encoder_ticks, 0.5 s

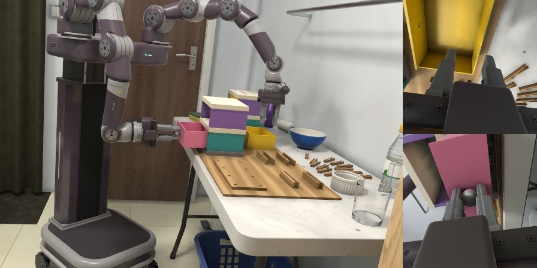R joints -2 81 62 45 -55 -96 85, 408 7 799, 55 84 2, 0 3 -100, 21. L joints 19 71 2 66 5 38 120, 562 352 847, 6 -3 -100, 61 80 1, 40. Torso joints 767. Base. Camera 1343 -950 1124, -63 74 -23, 74 67 11
2021,2965,2756,2555,1424,960,3013,21,2267,2855,2076,2796,2101,2484,3411,40,767,0,0,2048

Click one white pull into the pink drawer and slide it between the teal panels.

1957,2971,2750,2554,1516,949,3022,0,2268,2855,2076,2795,2101,2484,3410,40,767,0,0,2048
